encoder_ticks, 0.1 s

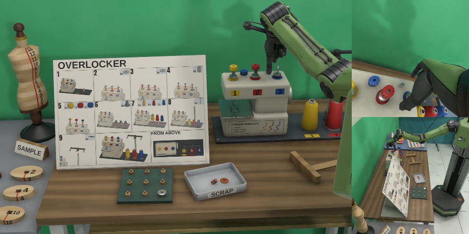R joints 48 41 64 -93 48, 567 -590 234, 0 0 -100, 27 -96 0, 50, tips 15 0 125, 15 86 120, 7 44 74, -10 40 66. Torso joints 770. Base. Camera -72 757 856, 54 -69 -48, -80 -60 -3
2592,2520,2781,986,2589,50,15,0,125,15,86,120,7,44,74,-10,40,66,770,0,0,2048

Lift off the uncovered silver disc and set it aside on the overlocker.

2557,2528,2828,941,2646,36,15,11,113,16,75,108,7,44,75,-10,40,66,770,0,0,2048
